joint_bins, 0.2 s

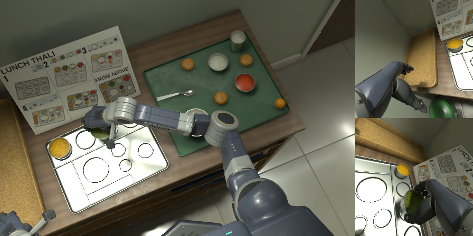R joints 22 63 -66 71 55 -65 1, 612 -43 97, -1 -1 -100, 78 63 -1, 64, tips 15 8 124, 21 87 126, 3 87 125, -13 82 122, -27 83 109. L joints 65 60 -60 115 42 -100 38, 470 309 200, 0 0 -100, -97 -24 0, 96, tips 15 12 123, 21 -106 124, 4 -106 125, -13 -107 122, -28 -104 102. Torso joints 599. Base. Camera 121 19 1369, 26 -22 -94, -64 -77 0

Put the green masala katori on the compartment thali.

100 136 130 100 120 138 144 132 128 128 128 128 128 128 128 128 128 128 128 128 128 128 128 128 127 127 128 128 128 128 255 128 128 128 128 128 128 128 128 128 128 128 128 128 128 128 129 128 128 128
